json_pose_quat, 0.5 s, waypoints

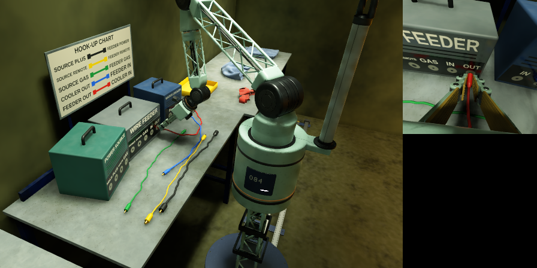R -201 -654 80, 1 -67 -74, -100 -1 0, 16. Base. Camera 1152 140 1006, -79 -32 -53, -40 92 4
{"arm": {"position": [-0.201, -0.654, 0.080], "rotation": [0.253, 0.663, -0.657, 0.255], "gripper": 0.016}, "base": [0.000, 0.000, 0.000]}

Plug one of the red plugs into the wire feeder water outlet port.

{"arm": {"position": [-0.201, -0.671, 0.081], "rotation": [0.256, 0.662, -0.657, 0.256], "gripper": 0.000}}
